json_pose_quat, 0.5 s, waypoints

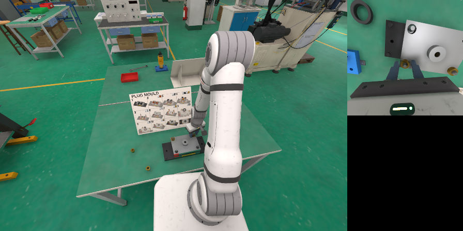R 431 -24 886, 1 0 -100, -38 93 0, 34. Base. Camera 1 144 1601, 64 -5 -76, -8 -100 0
{"arm": {"position": [0.431, -0.024, 0.886], "rotation": [0.004, -0.193, 0.981, -0.001], "gripper": 0.034}, "base": [0.000, 0.000, 0.000]}

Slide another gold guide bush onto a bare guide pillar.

{"arm": {"position": [0.437, -0.010, 0.921], "rotation": [0.003, -0.188, 0.982, 0.000]}}
